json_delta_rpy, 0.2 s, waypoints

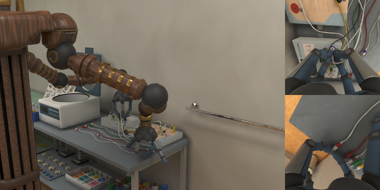R 515 -337 11, -1 0 -100, 100 -2 -1, 12, tips 0 -16 163, 145 0 158, 0 16 163, -144 0 160. L 731 74 110, 0 0 -100, -68 -74 0, 6, tips 0 13 177, 12 0 178, 0 -13 178, -13 0 178. Base. Camera -650 -1413 755, 71 66 -24, 68 -73 -1

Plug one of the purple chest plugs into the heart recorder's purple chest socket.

{"right": {"position": {"x": -0.8, "y": 0.6, "z": -5.0}, "rotation": {"roll": 0.0, "pitch": -0.1, "yaw": 0.0}, "thumb": {"thumb_x": 0.0, "thumb_y": 0.8, "thumb_z": 0.0}, "index": {"index_x": 1.3, "index_y": 0.1, "index_z": -1.0}, "middle": {"middle_x": 0.0, "middle_y": -0.7, "middle_z": 0.0}, "ring": {"ring_x": -1.9, "ring_y": 0.0, "ring_z": -1.7}}, "left": {"position": {"x": -0.9, "y": -0.1, "z": -11.8}, "rotation": {"roll": 0.0, "pitch": -0.1, "yaw": 0.0}, "grip": 0.00, "thumb": {"thumb_x": 0.0, "thumb_y": -24.3, "thumb_z": -17.2}, "index": {"index_x": -35.2, "index_y": -0.1, "index_z": -28.1}, "middle": {"middle_x": -0.1, "middle_y": 36.1, "middle_z": -28.1}, "ring": {"ring_x": 38.2, "ring_y": 0.0, "ring_z": -29.1}}, "base": {"forward": 0.3, "left": 0.2, "turn_left": 0.0}}
